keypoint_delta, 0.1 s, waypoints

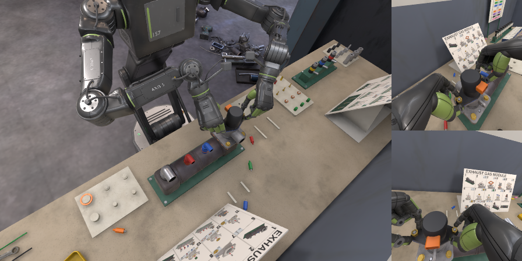R 127 608 399, 43 90 9, 20 1 -98, 10, tips 15 30 124, 15 64 126, 7 45 69, -10 41 61, -21 39 55. L 212 610 456, -43 90 -8, -19 0 98, 8, tips 15 -31 124, 15 -63 125, 6 -45 64, -10 -42 58, -21 -41 52. Base. Camera 821, 5 85 53, 100 -6 0

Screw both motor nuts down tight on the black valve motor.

R518500469445500552485500565t500499501i500500500m499499504r500500503l501500501 L481500531515500436553500448t500500500i499498500m500500500r500501501l500500500 B501500500
